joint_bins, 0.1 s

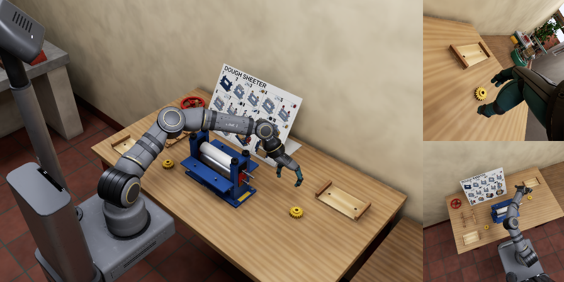R joints -15 68 -63 69 32 48 48, 575 -256 929, -1 1 -100, 19 -98 -1, 57, tips 12 4 104, 18 74 105, 3 74 105. Torso joints 573. Base. Camera -374 -855 2015, 54 56 -64, 70 -71 -3

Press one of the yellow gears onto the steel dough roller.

139 129 139 128 131 115 115 181 128 128 128 128 128 128 128 128 128 128 128 128 128
